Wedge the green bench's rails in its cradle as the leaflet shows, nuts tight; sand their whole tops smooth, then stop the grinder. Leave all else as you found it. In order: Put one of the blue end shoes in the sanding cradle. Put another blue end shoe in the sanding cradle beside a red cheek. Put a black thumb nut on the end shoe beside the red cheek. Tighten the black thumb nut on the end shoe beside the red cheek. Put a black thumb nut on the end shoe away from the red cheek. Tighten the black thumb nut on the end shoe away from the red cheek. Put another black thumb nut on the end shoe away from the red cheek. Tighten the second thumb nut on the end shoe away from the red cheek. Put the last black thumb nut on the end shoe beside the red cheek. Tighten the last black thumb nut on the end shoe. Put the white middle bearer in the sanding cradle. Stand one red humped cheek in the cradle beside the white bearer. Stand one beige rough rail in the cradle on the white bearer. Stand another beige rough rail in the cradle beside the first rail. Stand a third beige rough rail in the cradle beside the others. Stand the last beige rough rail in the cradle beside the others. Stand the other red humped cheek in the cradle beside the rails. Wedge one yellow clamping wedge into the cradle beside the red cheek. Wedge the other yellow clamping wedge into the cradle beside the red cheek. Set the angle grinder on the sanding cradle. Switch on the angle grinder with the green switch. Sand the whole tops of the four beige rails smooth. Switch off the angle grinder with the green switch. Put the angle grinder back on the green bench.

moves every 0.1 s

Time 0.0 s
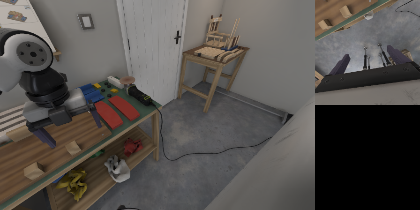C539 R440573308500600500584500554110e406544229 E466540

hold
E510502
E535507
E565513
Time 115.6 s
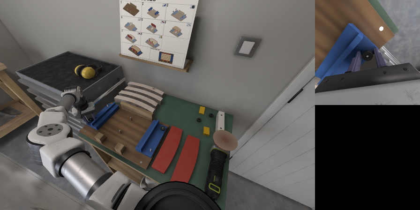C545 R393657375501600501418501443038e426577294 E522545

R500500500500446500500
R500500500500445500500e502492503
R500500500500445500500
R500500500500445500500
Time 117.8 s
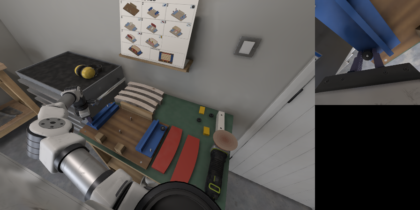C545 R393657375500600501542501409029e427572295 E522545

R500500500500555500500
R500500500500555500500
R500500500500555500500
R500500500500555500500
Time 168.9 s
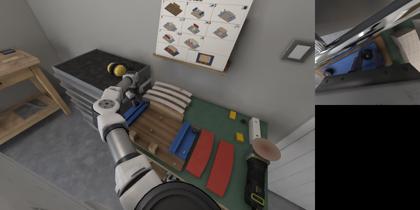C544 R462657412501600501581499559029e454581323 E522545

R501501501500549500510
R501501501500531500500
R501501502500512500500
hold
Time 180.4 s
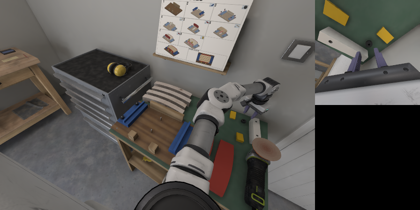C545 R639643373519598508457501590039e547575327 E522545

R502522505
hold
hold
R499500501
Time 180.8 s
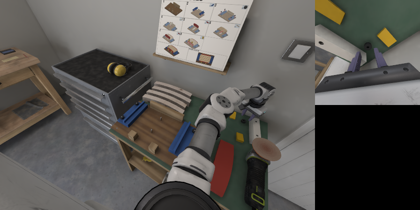C544 R639649374519598509454501589039e549579326 E522545

hold
hold
R502512501
R504523503
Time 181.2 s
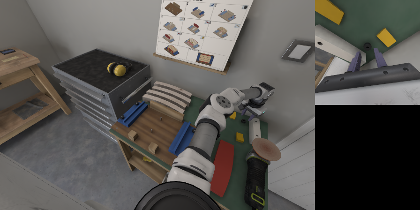C545 R639649374519598509454501589039e550580325 E522545

R505527503
R505524503
R504518501
R503513501
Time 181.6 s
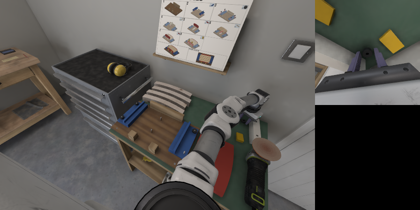C545 R641661375519598509454501589039e556587321 E522545

R501507501
hold
hold
R501500500500499500462
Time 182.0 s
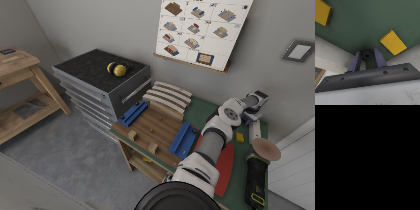C545 R642663376519598509454501589039e557588320 E522545

hold
R500500500
hold
hold
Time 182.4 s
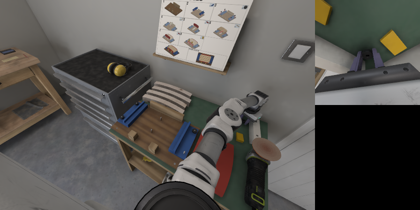C545 R642663376519598509454501589029e557588320 E522545

hold
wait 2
R499484497
R496468493
R489463484
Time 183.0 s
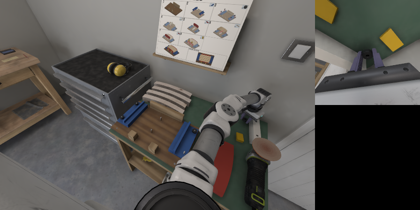C545 R641656374519598509454500589029e553583323 E522545

R483469474
R479471468
R477470465
R483478474
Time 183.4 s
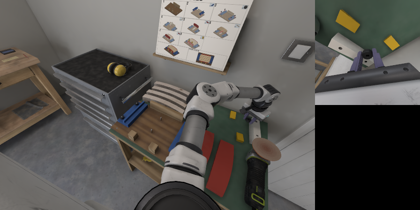C545 R633643362519598510454500589029e535569332 E522545

R493491488
hold
hold
R500499500
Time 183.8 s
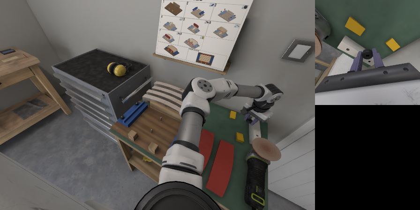C545 R631641359519598509454501589029e533567333 E522545

hold
B498499501
B488497507
B473493516
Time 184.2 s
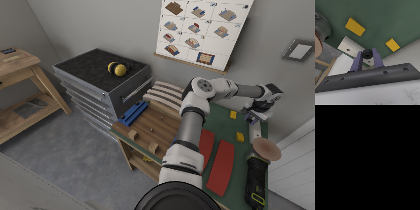C545 R630641358519598509454501589029e532567332 E522545

B460489523
B456487525
B461489521
B475493514
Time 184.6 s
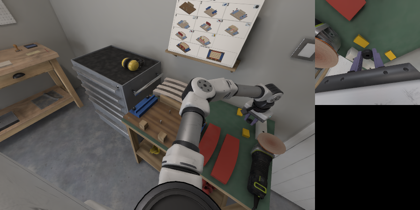C544 R631640359519598509454501589029e533567333 E522545

hold
hold
hold
hold
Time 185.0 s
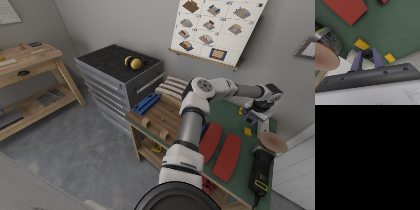C545 R631641358519598509454501589029e533567332 E522545

hold
hold
hold
R496486499
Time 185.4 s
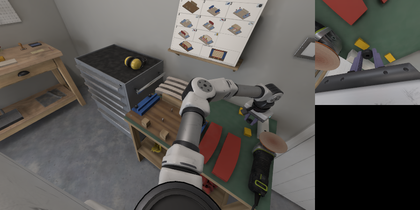C545 R631641359519598509454501589029e533567333 E522545

R488474497
R472482493500501500500
R457498489
R451506487499502500500
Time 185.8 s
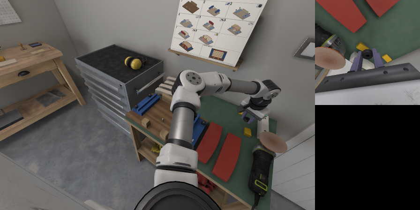C544 R619634356519598510455500589029e520560335 E522545

R450506486
R450506486500502500500
R450506486
R450507487499501501500
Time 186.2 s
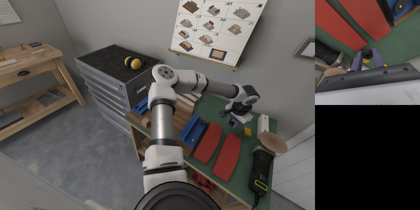C545 R598637350520598509457500590029e499556335 E522545

R449507487499502501500
R450506487
R450506486500501500500
R450506486499501500500
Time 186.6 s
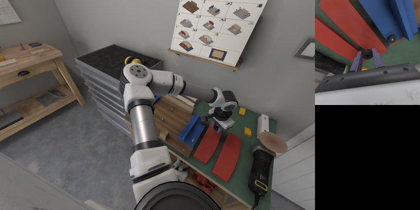C545 R579639346519598509459500591029e479553331 E522545

R450506487499502500500
R451506487
R453508487500502501500
R464515490
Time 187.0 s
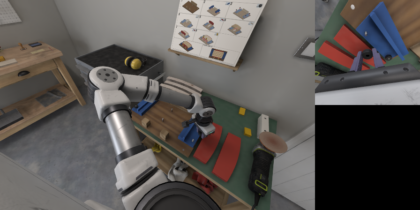C545 R557642340520598508461501592029e460552322 E522545

R477520494
R489514498
R496505499
hold
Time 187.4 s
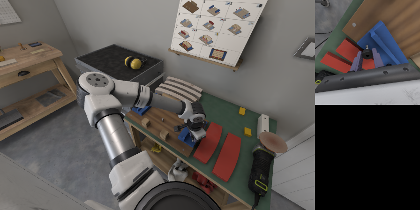C545 R548648338519598508462500592029e455554320 E522545

R500500500
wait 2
R501501500
R501503501
R501505501
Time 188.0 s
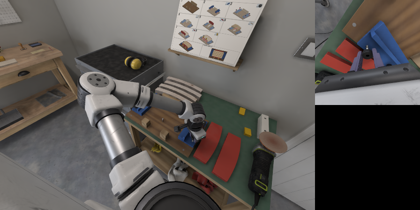C544 R548648338519598508462500592029e455554320 E522545

R500505500
R500505500
R500505500
R500506501
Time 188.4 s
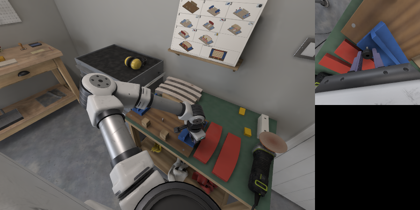C545 R548651338519598508462500592029e456555321 E522545

R500506500
R500505500
R500505500
R500505500
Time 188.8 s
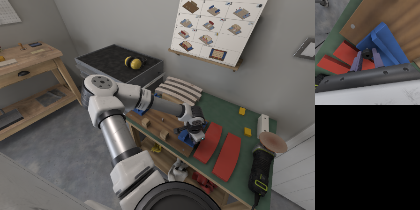C545 R548654338519598508462500592029e456557322 E522545

R500506500
R500504500
R500500500
hold
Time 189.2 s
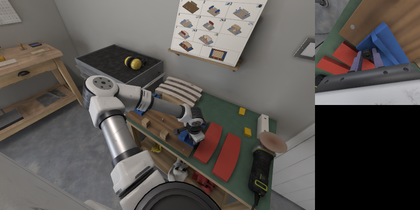C544 R548655338519598508462500592029e456558322 E522545

hold
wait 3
R500500500500500500510
R500500501500500500509
hold
